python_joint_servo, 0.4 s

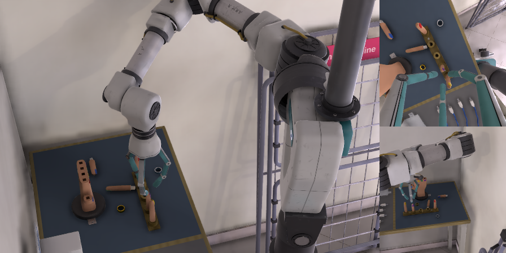R joints 97 52 -119 116 -98 67 101, 393 -183 122, 0 0 -100, -81 59 -1, 30, tips 0 -21 199, 19 11 200, -18 10 200. Torso joints 454. Base. Camera 202 904 1357, 5 -73 -68, -100 -7 0
arm.servo_j([1.686, 0.905, -2.070, 2.027, -1.707, 1.177, 1.765])
arm.gripper.move(0.030)
arm.move_thumb(0.000, -0.021, 0.199)
arm.move_index(0.019, 0.011, 0.200)
arm.move_middle(-0.018, 0.010, 0.200)
torso.move(0.454)
base.move(0.000, 0.000, 0.000)

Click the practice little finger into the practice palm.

arm.servo_j([1.606, 0.896, -2.090, 1.976, -1.772, 1.114, 1.773])
arm.gripper.move(0.029)
arm.move_index(0.019, 0.011, 0.199)
